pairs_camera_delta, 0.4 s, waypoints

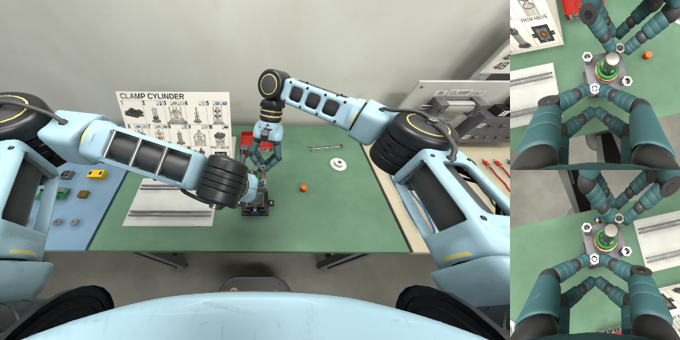R 27 -18 538, -11 88 47, -98 -18 12, 8, tips 18 -13 130, 19 12 130, -19 7 128, -19 -6 128. L -26 52 490, 11 16 98, 97 18 -14, 8, tips 18 11 129, 19 -12 131, -19 -6 128, -19 6 128. Base. Head 0 54. Camera 621, 0 -58 -81

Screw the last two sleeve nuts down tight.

R: position x=+8 y=+3 z=-2 rotation rx=+0.1 ry=+15.5 rz=+21.5 grip=-8 thumb thumb_x=+0 thumb_y=+15 thumb_z=-6 index index_x=+0 index_y=-22 index_z=-12 middle middle_x=+0 middle_y=-18 middle_z=-10 ring ring_x=+0 ring_y=+17 ring_z=-10 | L: position x=-8 y=-3 z=+2 rotation rx=-0.1 ry=+15.2 rz=+21.6 grip=-8 thumb thumb_x=+0 thumb_y=-14 thumb_z=-6 index index_x=+0 index_y=+24 index_z=-13 middle middle_x=+0 middle_y=+17 middle_z=-9 ring ring_x=+0 ring_y=-17 ring_z=-9 | base forward=+0 left=+0 turn_left=+0.0
